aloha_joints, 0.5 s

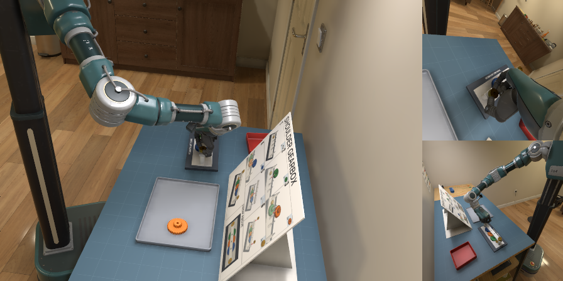R joints 21 56 -33 76 97 -80 -100, 433 -330 63, 1 0 -100, -13 99 -1, 9, tips 19 30 106, 18 63 108, 6 45 63, -10 43 56, -22 41 51. Torso joints 826. Base. Camera 85 -1275 801, 30 77 -57, 94 -32 7
[0.373, 0.971, -0.571, 1.323, 1.699, -1.391, -1.744, 0.09, 0.019, 0.030, 0.106, 0.018, 0.063, 0.108, 0.006, 0.045, 0.063, -0.010, 0.043, 0.056, -0.022, 0.041, 0.051, 0.826, 0.000, 0.000, 0.000]

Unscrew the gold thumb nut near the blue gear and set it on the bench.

[0.532, 0.910, -0.709, 1.219, 1.650, -1.594, -2.012, 0.00, 0.018, 0.037, 0.103, 0.020, 0.054, 0.103, 0.006, 0.045, 0.063, -0.010, 0.042, 0.056, -0.021, 0.041, 0.051, 0.826, 0.000, 0.000, 0.000]
